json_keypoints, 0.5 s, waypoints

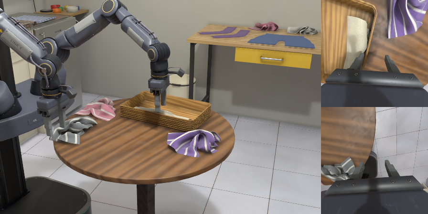R 399 -200 132, 0 0 -100, 5 -100 0, 62. L 604 195 107, 4 0 -100, 15 -99 0, 62. Camera 1275 -1134 731, -42 82 -39, 89 45 0
{"right": {"points": [399.2, -200.6, 251.8, 397.3, -159.6, 131.8, 401.5, -241.1, 131.7]}, "left": {"points": [599.9, 195.1, 226.5, 610.4, 154.8, 106.6, 598.2, 236.2, 106.5]}}

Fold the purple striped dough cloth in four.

{"right": {"points": [399.2, -200.8, 251.7, 397.3, -159.9, 131.8, 401.5, -241.3, 131.7]}, "left": {"points": [652.3, 116.2, 200.7, 674.6, 79.9, 81.2, 649.7, 158.5, 81.1]}}
